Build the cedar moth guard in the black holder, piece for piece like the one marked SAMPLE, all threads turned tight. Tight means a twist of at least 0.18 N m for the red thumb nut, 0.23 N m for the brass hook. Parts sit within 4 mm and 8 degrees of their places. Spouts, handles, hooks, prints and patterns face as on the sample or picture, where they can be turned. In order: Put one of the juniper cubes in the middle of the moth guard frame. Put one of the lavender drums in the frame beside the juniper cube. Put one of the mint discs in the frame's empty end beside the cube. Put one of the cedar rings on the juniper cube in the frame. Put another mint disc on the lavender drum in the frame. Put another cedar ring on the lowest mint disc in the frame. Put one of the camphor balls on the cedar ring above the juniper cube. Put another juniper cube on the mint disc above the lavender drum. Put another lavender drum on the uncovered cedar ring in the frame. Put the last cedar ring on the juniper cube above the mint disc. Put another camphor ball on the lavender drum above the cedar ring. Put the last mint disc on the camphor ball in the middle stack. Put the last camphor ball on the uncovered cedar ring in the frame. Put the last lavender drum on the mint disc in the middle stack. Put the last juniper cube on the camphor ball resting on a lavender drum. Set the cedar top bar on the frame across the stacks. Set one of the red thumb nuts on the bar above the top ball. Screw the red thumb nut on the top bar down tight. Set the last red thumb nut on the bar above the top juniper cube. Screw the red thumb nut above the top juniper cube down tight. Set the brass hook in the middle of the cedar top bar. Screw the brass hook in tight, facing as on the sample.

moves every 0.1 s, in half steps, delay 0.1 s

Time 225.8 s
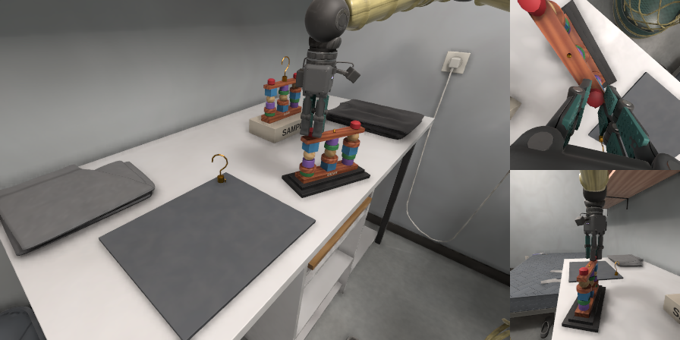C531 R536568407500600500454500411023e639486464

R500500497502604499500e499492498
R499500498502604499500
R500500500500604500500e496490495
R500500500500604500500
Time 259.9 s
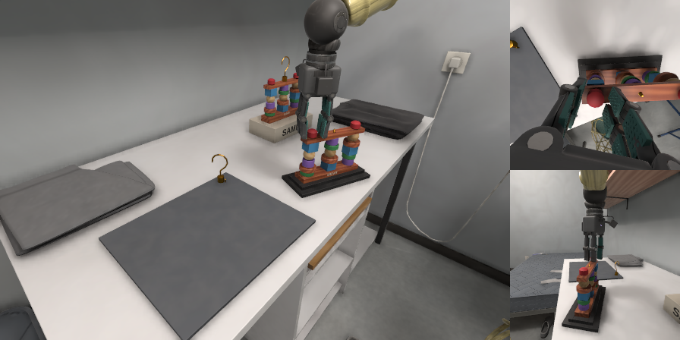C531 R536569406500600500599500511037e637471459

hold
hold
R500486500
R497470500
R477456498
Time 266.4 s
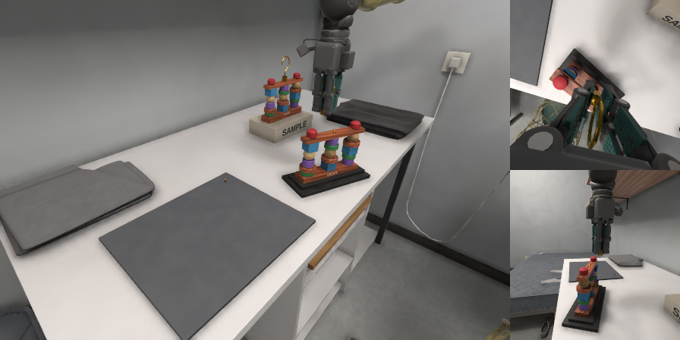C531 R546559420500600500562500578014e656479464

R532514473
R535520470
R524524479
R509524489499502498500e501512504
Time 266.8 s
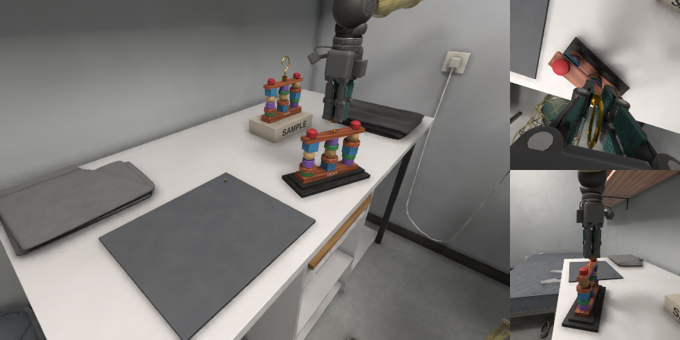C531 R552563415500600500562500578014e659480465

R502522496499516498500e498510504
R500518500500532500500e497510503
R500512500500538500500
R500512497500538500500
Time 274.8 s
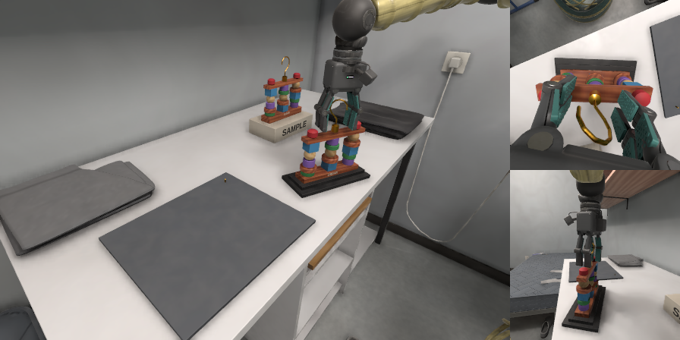C531 R552568414500600500404500471066e659488467

R499498498500394503466
R499500498498396501500
R500500500500396500500e498508501
R500500500500422500500
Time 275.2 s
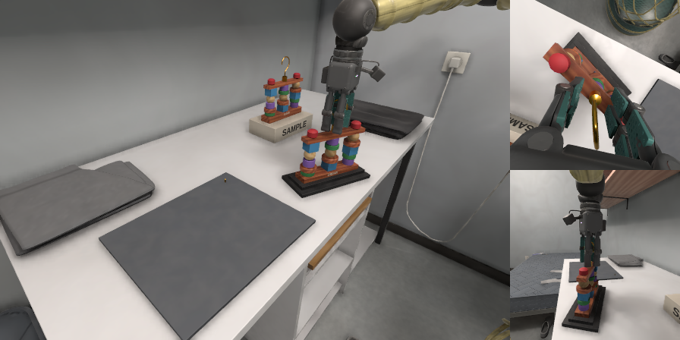C531 R552568414500600500462500408032e659490467

R502500499500464500500
hold
R499498498500500500475
hold
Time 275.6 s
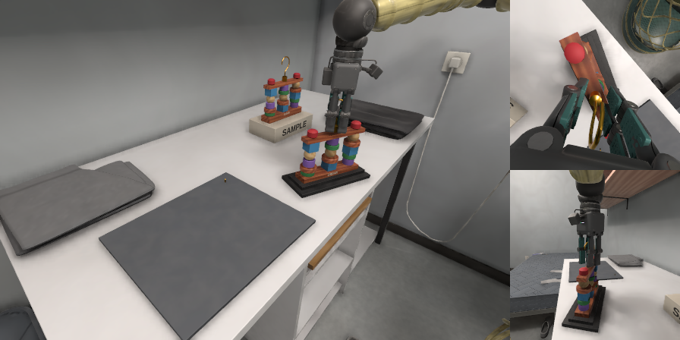C531 R553568414500600500477500403032e659490467

hold
hold
hold
R502500499500528500500
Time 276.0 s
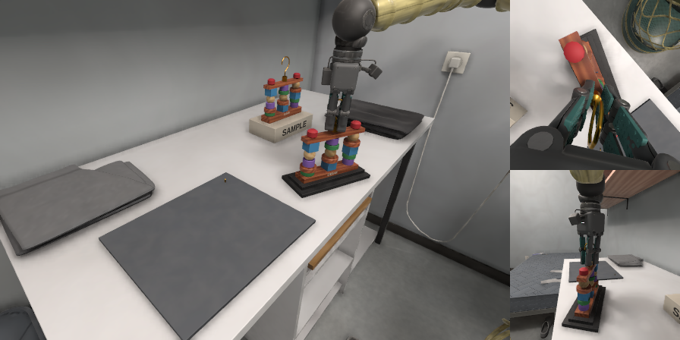C531 R552568414500600500477500403014e659490467

R502500499500570500500e502496499
R502500499502596499500
R500500500502604499500e500496500
R500500500500604500500
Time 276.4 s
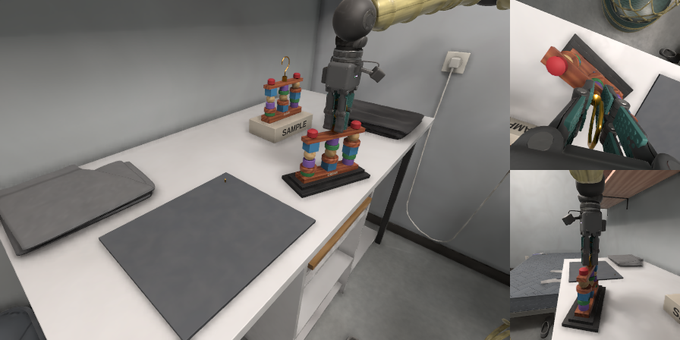C531 R552568414500600500431500428014e659489467

R500500500502606499500e500494500
R502500499502606499500
R502500499502606499500e499492498
R500500500500606497500
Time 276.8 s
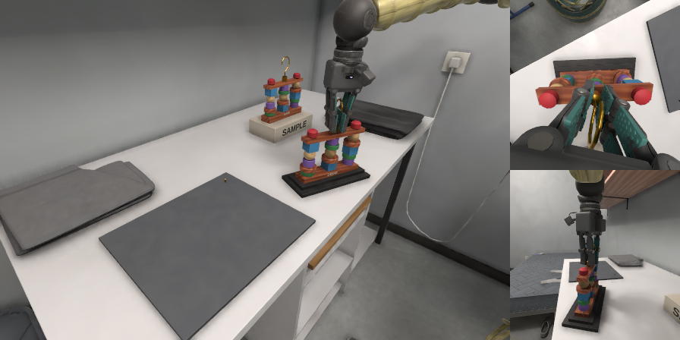C531 R552568414499600500400499507014e659488467

R500500500500606497500e496494498
R502500499502606499500
R500500497502604499500e496492498
R500500500500604497500
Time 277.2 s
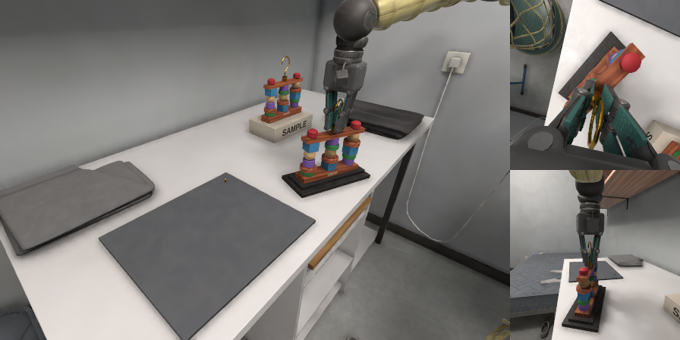C531 R552568414499600500428499569014e659486466

R500500500499606498500e495494497
R502500499500606497500
R500500497502604499500e496492498
R500500497500606497500
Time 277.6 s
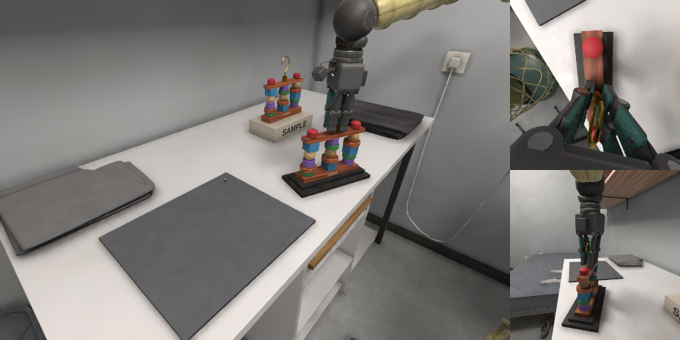C531 R552568414499600500498500600014e658484466

R500500500499606498500e497492497
R500500500499606498500
R502500499500606500500e497494497
R500500497502604499500
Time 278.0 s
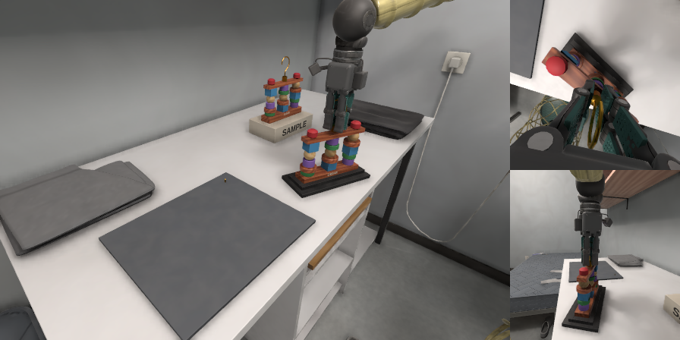C531 R552568414499600500576500565014e658482465

R500500500499604498500e497492497
R500500500499606498500
R502500499502606499500e499492498
R500500497502578499500
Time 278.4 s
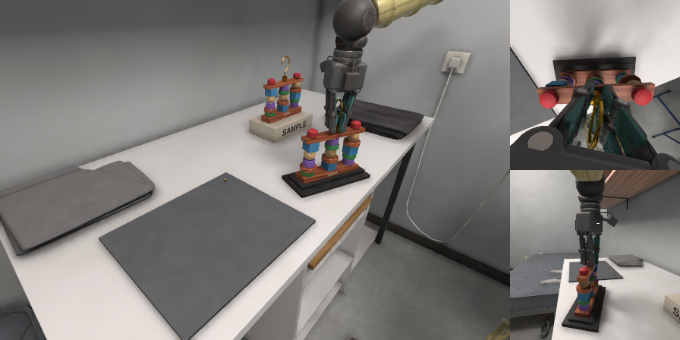C531 R552568414500600500600500502014e658480465

R500500500499536498500
hold
hold
R500500497500498500540
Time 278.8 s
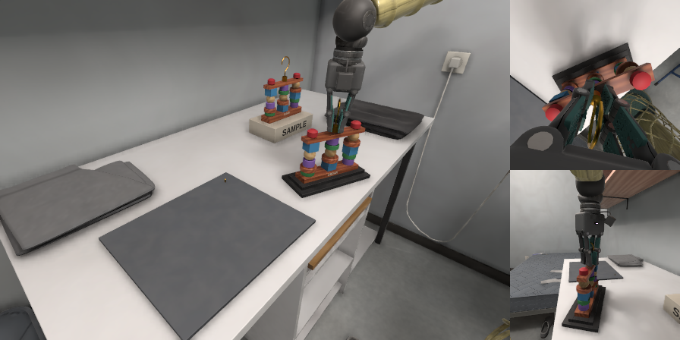C531 R552568414500600500597500476014e658479465

R500500497500498500540
R500500500500500500540
R500500500500500500524
hold
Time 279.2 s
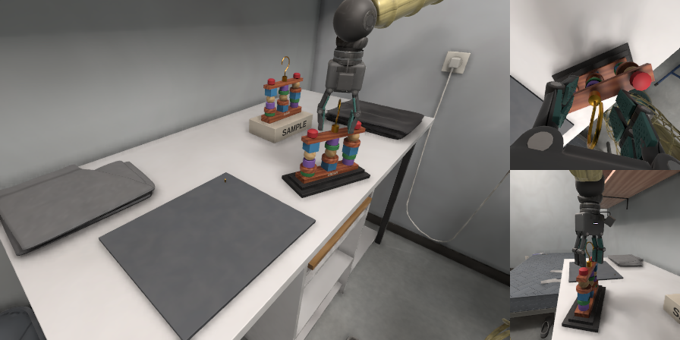C531 R553568414499600500597501477064e658480465

hold
hold
R499498498500474500500
R499498498500430500500e498508501
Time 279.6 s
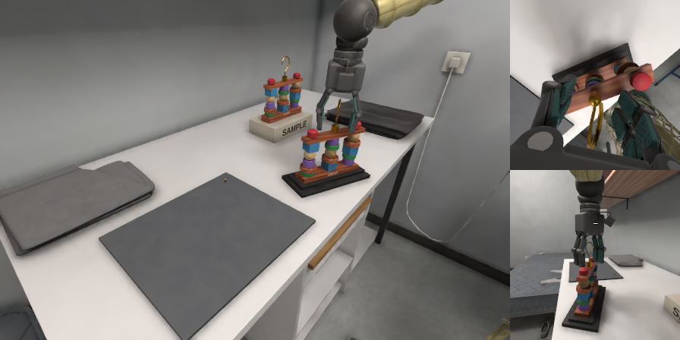C531 R553568414499600500599501484067e658480465

R499500498500402500500
R500500500500396500500e500512503
R500500500500396500500
R502500499500394500500e500512503
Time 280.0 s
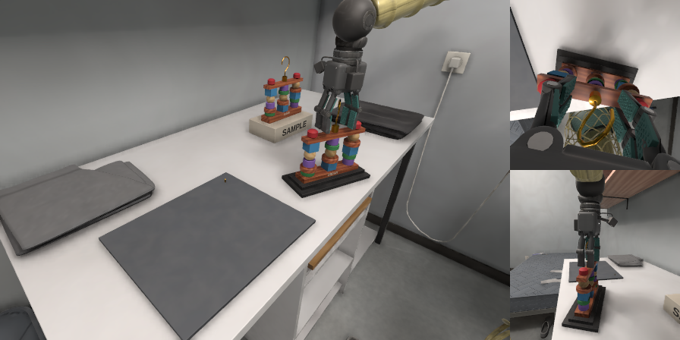C531 R552568414500600500588500547067e658481465

R502498499500394500500
R500500500500396500500e504512505
R499500498500396500500
R499500498500394500500e501514504
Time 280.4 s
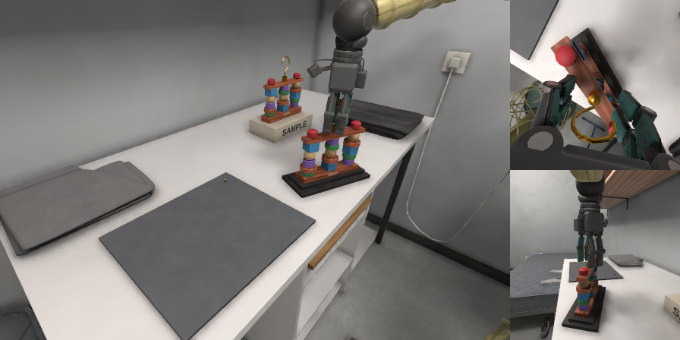C531 R553568414500600500520500598067e658484466

R499498498498394501500
R502500499498394501500
R502500499500396500500e501506502
R499500498500396500500
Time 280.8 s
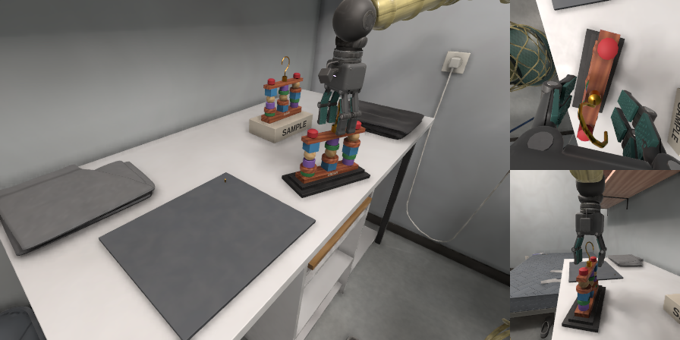C531 R553568414500600500444500583067e658486466

R499500498500396500500e500510503
R499498498500394500500
R502498499498394501500e501510502
R500498500498394501500
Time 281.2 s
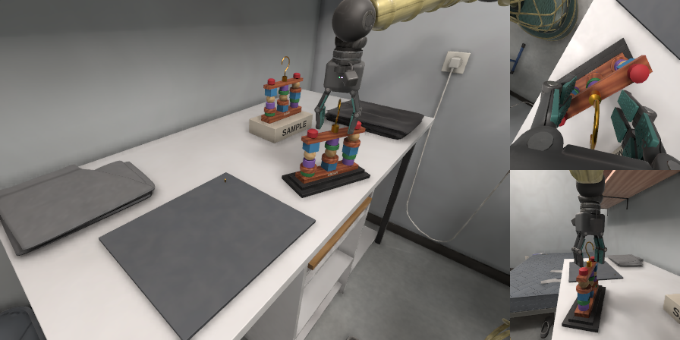C531 R552568414500600500402500519067e658487467

R500500500501396502500e501508502
R500500500501396502500
R500500497500394500500e503510503
R499498498500394500500
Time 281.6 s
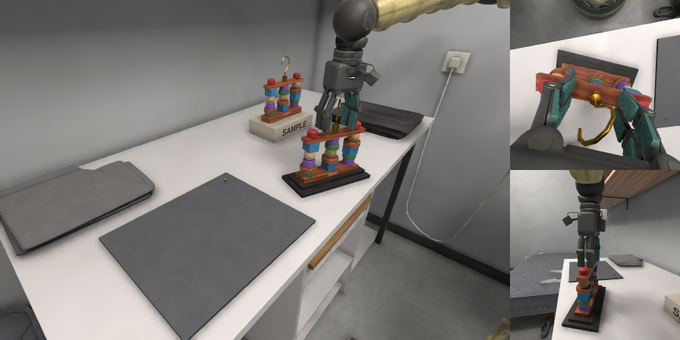C531 R552568414500600500412500453067e659488467

R500500500500394500500e503510503
R500500500498396501500
R502500499498424501500
R499498498500464500500
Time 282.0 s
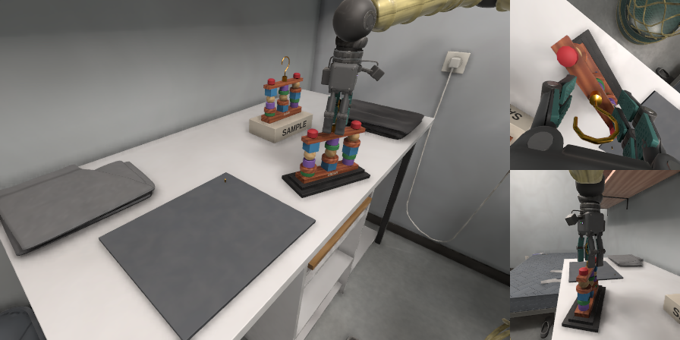C531 R553568415500600500469500405067e659490467

hold
hold
R502500499500502500460
R502500499500502500460
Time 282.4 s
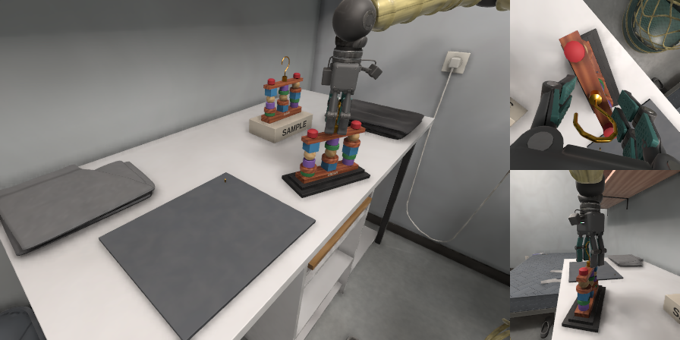C531 R552568414500600500477500403061e659490467

R499500498500500500460
R499500498500500500469
hold
hold
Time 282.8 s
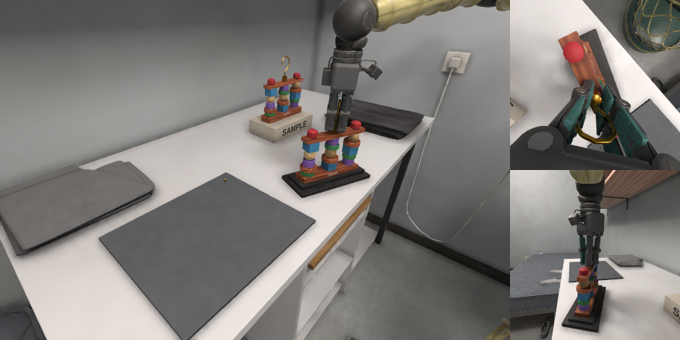C531 R552568414500600500477500403015e659490467

hold
R500498500500526500500e500504500
R500498500500568500500
R500500500502596499500e500496500
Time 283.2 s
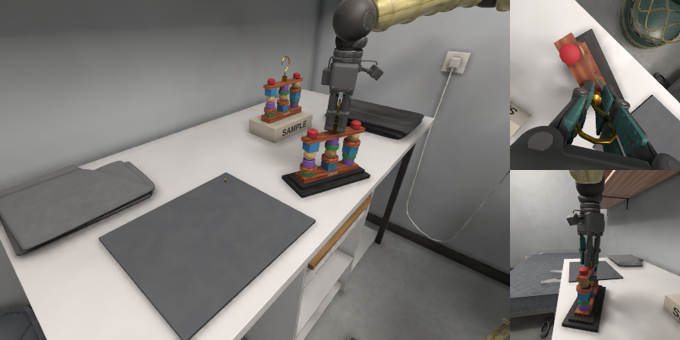C531 R552568414500600500463500407014e659490467

R500500497502606499500
R502500499502606499500e499494498
R502500499500606500500
R500500500499606498500e499494498
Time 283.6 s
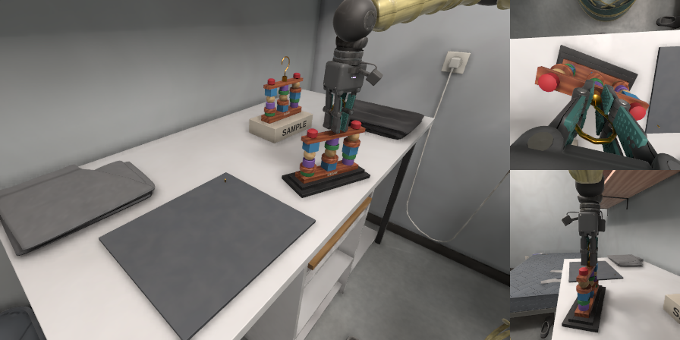C531 R552568414499600500405499469014e659488467

R500500500500604497500
R500500500502604499500e500494500
R500500497502604499500
R502500499502606499500e496494498
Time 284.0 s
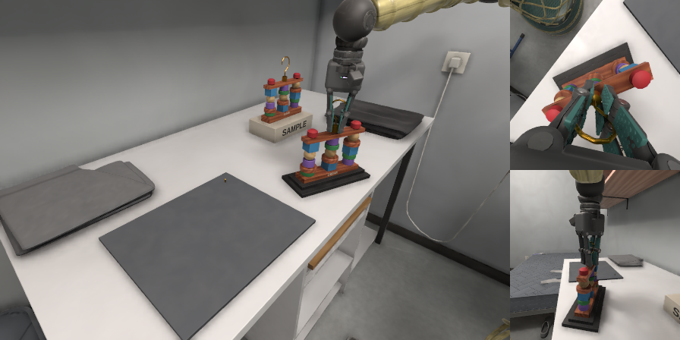C531 R552568414499600500411499545014e659487467

R500500500500606497500
R500500500499606498500e497492497
R500500500499606498500
R500500497502604499500e496494498
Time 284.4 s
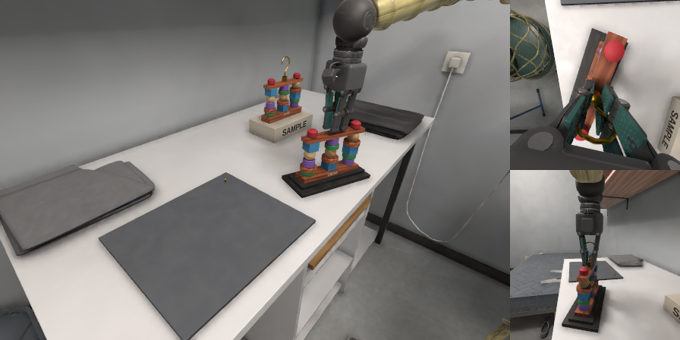C531 R552568414499600500460500591014e659486466

R500500497502606499500
R500500500499606498500e499492498
R500500500499606498500
R502500499500606500500e497492497
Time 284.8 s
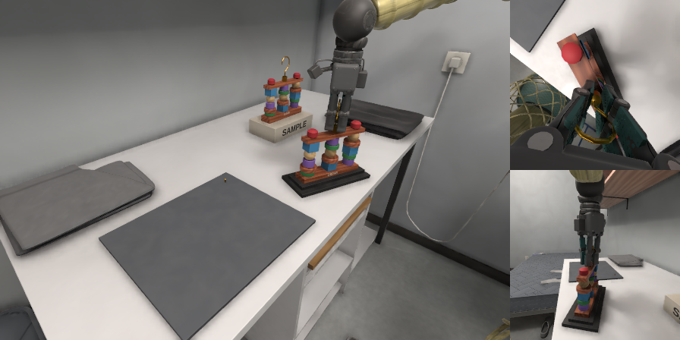C531 R552568414500600500545500589014e658483466

R500500497502604499500
R500500500499604498500e497494497
R500500500499606498500
R500500500500606500500e497494497
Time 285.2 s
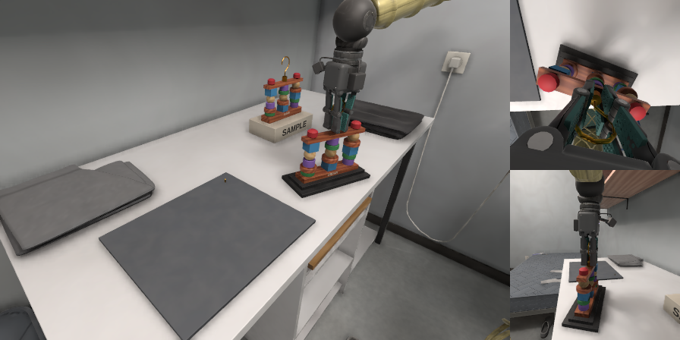C531 R552568414500600500591500541014e658481465

R502500499500606500500
R500500500500578500500e499496498
R499500498500536500500
hold
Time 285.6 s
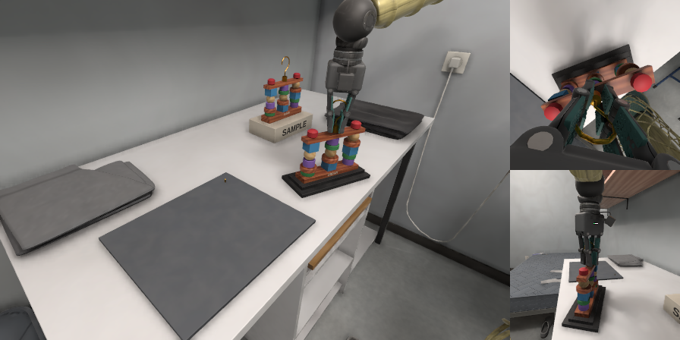C531 R552568414500600500597500478014e658480465

hold
R500500500500500500540
R500500500500500500540
R499500498500498500540
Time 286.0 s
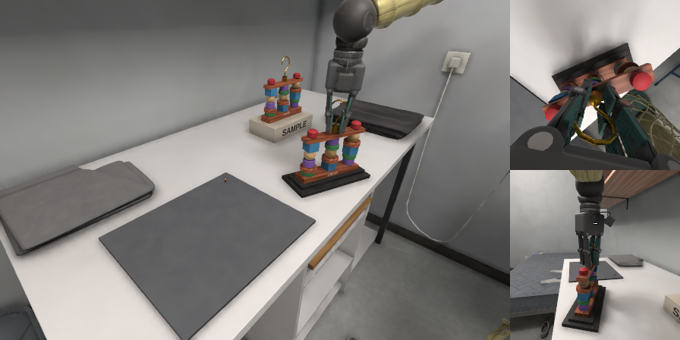C531 R553568415500600500597500476043e658480465

R499500498500498500524
hold
hold
R502498499500490500500
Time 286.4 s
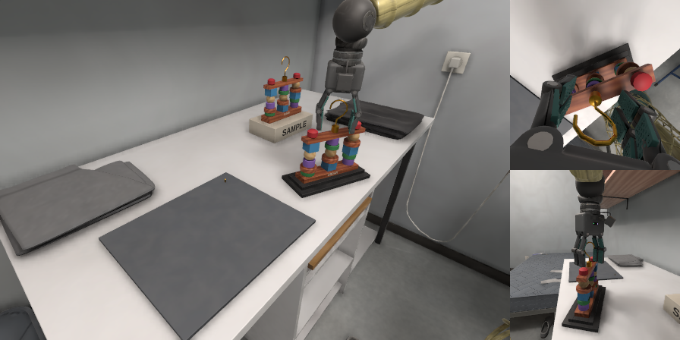C531 R552568414500600500597500477067e658480465

R502498499500452500500
R499500498500416500500e500510503
R499500498500398500500
R500500500500396500500e504514505
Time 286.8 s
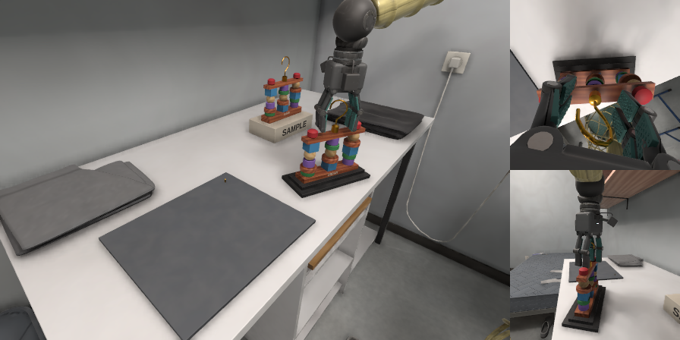C531 R552568414500600500596500529067e658481465

R502498499500394500500
R502500499500394500500e503512503
R499500498500396500500
R499500498500396500500e500512503
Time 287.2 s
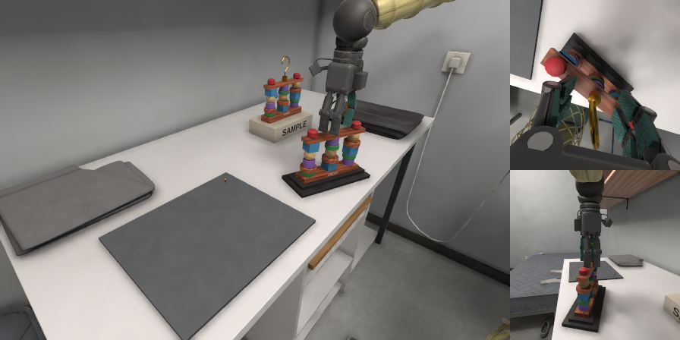C531 R553568414500600500547500588067e658483466

R499498498500394500500
R502500499500394500500e503510503
R500498500500396500500
R500500500500396500500e503510503
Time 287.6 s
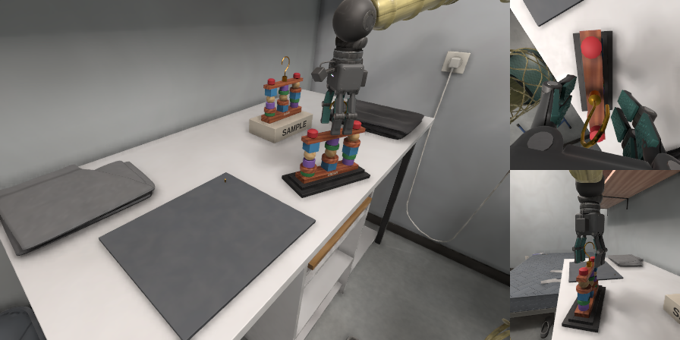C531 R553568414500600500471500596067e658485466

R499500498498394501500
R500500497498394501500e501510502
R500498500500394500500
R500500500500396500500e498508501
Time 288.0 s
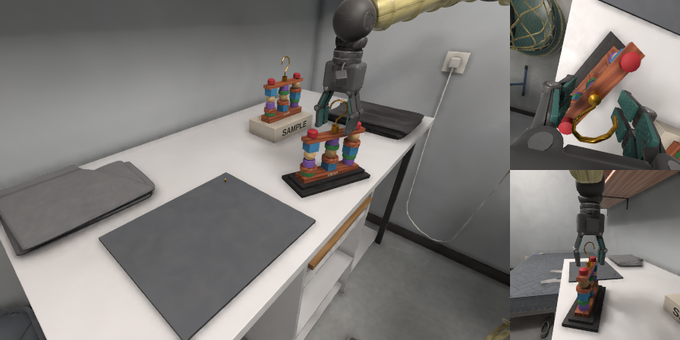C531 R553568414500600500412500547067e659487467

R499498498500396500500
R500500497500396500500e504512505
R502500499498394501500
R500500500500394500500
